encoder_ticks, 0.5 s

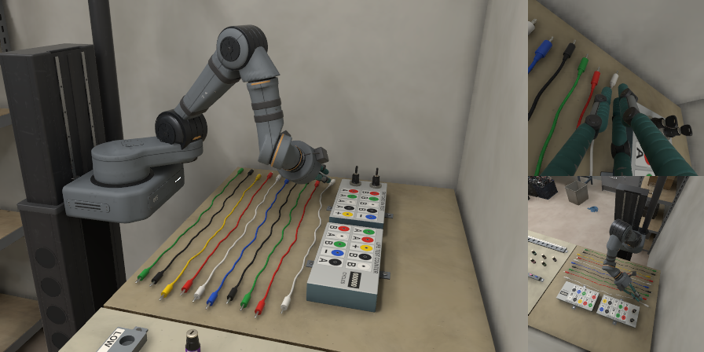R joints -40 58 35 131 63 72 -95, 534 251 867, 29 82 -50, 16 47 87, 14. Torso joints 641. Base. Camera 670 -971 1340, -23 90 -36, 97 25 1
1598,2712,2450,3542,2768,2863,971,14,641,0,0,2048

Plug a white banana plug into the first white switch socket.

1586,2648,2523,3453,2774,2862,989,14,641,0,0,2048
